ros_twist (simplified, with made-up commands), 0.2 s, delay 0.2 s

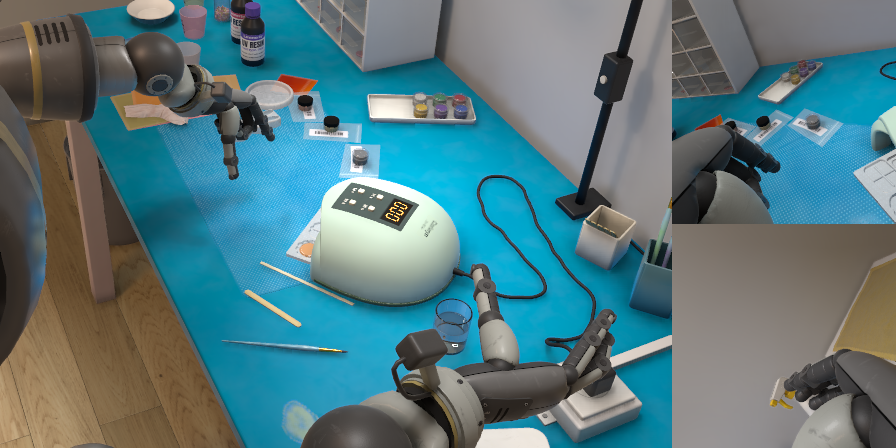R 532 -77 340, 51 85 12, 85 -48 -24, 81, tips 13 -10 103, 18 89 104, 3 90 105, -11 90 102, -24 88 86. L 428 479 97, 28 -25 -93, -66 -75 0, 60, tips 12 11 103, 12 -87 104, 5 -36 62, -9 -33 55, -18 -33 50. Camera 222 -511 824, 24 73 -64, 96 -27 6

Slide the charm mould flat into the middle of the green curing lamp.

finished: true
